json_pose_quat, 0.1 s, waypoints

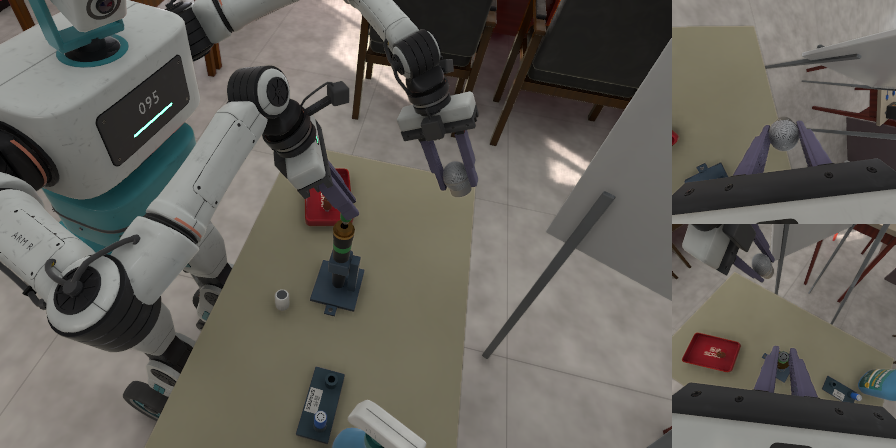R 491 27 249, 44 26 -86, 51 -86 0, 19. L 648 215 207, 50 -2 -87, 86 5 50, 47. Base. Camera 637 -461 803, -21 61 -76, 92 38 5
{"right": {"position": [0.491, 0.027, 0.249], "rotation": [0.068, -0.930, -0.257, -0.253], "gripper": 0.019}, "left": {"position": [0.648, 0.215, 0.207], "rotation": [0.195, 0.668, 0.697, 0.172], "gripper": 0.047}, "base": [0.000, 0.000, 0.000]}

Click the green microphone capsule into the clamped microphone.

{"right": {"position": [0.491, 0.027, 0.229], "rotation": [0.067, -0.930, -0.257, -0.253], "gripper": 0.000}, "left": {"rotation": [0.192, 0.666, 0.700, 0.171], "gripper": 0.037}}
